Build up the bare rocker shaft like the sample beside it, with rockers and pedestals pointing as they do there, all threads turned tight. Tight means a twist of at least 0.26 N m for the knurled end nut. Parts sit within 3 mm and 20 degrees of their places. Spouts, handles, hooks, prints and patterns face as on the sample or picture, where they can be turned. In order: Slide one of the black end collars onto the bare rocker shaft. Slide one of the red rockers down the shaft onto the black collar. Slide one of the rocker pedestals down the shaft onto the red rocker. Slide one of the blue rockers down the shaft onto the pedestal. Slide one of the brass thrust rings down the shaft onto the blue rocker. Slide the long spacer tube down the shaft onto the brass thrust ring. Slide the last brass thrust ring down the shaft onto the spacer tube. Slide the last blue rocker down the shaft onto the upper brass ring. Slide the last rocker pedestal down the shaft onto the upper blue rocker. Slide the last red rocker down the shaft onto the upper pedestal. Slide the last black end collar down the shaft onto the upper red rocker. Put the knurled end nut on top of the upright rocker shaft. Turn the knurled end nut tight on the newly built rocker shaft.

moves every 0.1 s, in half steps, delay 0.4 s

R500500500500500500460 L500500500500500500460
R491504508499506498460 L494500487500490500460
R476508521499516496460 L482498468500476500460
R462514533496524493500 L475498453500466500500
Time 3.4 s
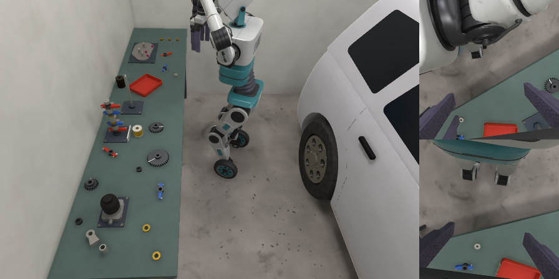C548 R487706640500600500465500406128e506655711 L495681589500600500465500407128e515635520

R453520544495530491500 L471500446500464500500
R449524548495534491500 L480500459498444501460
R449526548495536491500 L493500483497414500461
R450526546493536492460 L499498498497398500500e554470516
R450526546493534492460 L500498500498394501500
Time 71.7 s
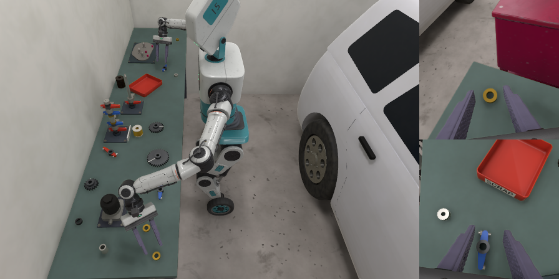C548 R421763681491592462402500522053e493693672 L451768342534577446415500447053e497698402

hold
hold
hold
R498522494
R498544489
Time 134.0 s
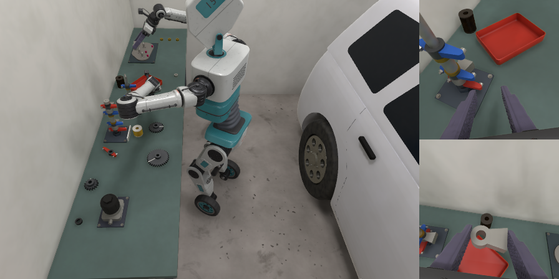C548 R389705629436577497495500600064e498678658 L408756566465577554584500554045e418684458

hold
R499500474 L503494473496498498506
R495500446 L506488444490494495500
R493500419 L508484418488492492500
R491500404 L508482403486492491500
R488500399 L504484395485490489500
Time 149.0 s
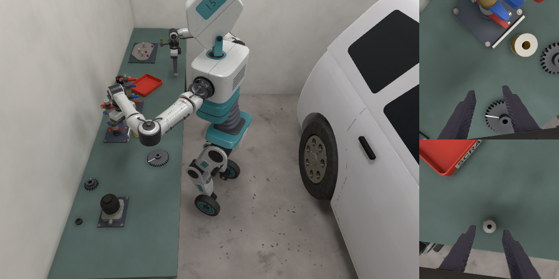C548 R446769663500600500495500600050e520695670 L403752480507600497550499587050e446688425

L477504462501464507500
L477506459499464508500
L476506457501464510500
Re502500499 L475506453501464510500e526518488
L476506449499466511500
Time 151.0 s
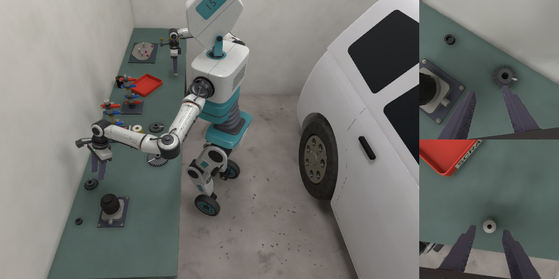C548 R446769663500600500495500600050e520695670 L374759417475593472426500567050e464696416

L476512418482468510500
L476516418481468509500
L477518419483470507500
L480522429486476505500
L486524448489482502500
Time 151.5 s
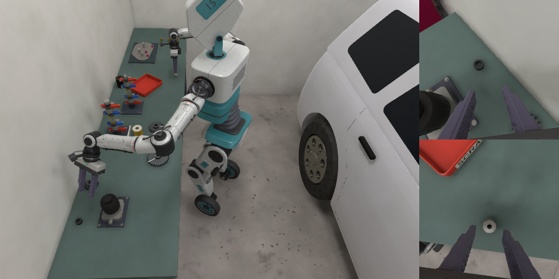C548 R446769663500600500495500600050e520695670 L367763394478584451409500541050e456693419

L492516473
L498506491498498501500
hold
L501500502
L500504500
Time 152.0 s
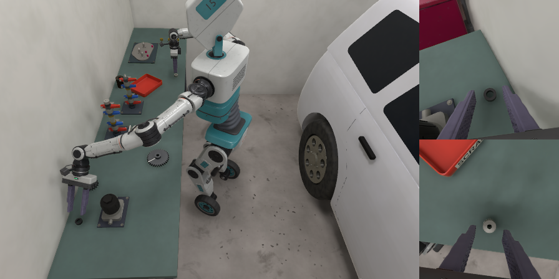C548 R446769663500600500495500600050e520695670 L363768378486577438402500522050e442690427

L499520493
L498538486
L497544484
L495542486e482520519
L496530490
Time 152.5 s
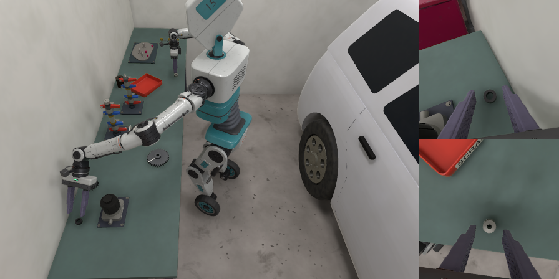C548 R446769663500600500495500600050e520695670 L363770377486577437402500522050e442691428

L499518493
L499508496
hold
hold
L501498502500500500460
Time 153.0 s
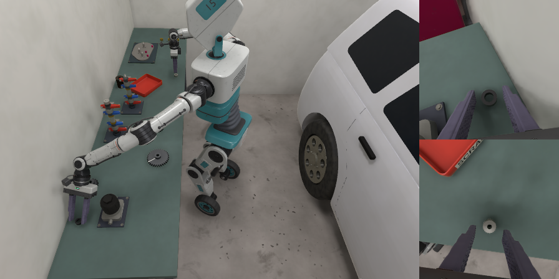C548 R446769663500600500495500600050e520695670 L362779374486577437402500522050e437694432

L500498500500500500460
L500500500500500500460
hold
hold
L500500500500500500469
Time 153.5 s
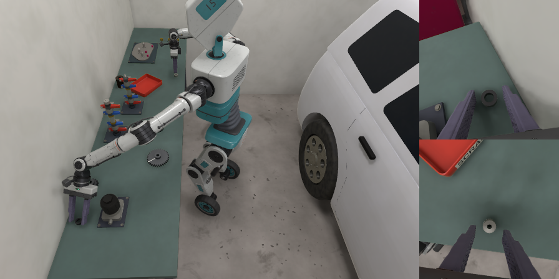C548 R446769663500600500495500600050e520695670 L362779373486577437402500522050e437695432

hold
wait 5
L499476511500504500500
L500450527500508500500
L500436548500512500500
L496430568500516500500
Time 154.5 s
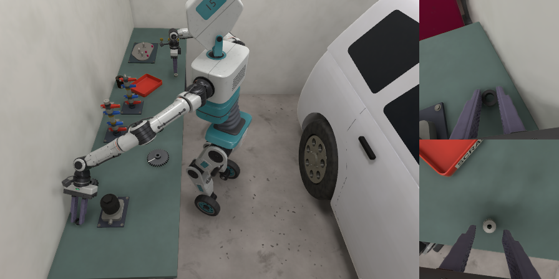C548 R446769663500600500495500600050e520695670 L362780373486577437402500522028e437695432

L493430580500520500500
L495432585500522500500
L497436588500524500500
L497440591500524497500
L495442592500524497500
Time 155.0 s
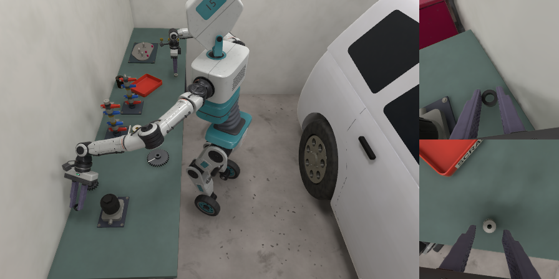C548 R446769663500600500495500600050e520695670 L361763389477577440406499535028e449691423

L495444595502524499500
L497446596500524500500
L498448598500524500500
L498450598502524499500
L501450598502524499500
